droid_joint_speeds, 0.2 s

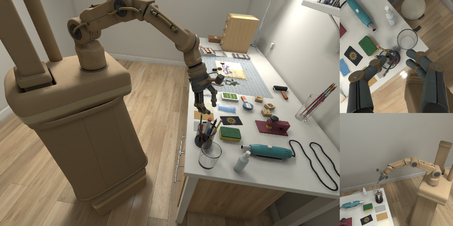R joints 63 57 59 -16 39 105, 289 -477 254, 19 -49 -85, -98 -13 -14, 32, tips 0 -24 122, 10 23 123, -10 23 123. Torso joints 532. Camera -113 -727 609, 49 56 -66, 79 -61 7

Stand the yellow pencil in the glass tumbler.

[-0.22, 0.68, -0.55, 0.20, -0.62, 0.50, 0.70, 0.000, 0.000, 0.000, 0.000, 0.000, 0.000, 0.000, 0.000, 0.000, 0.000]
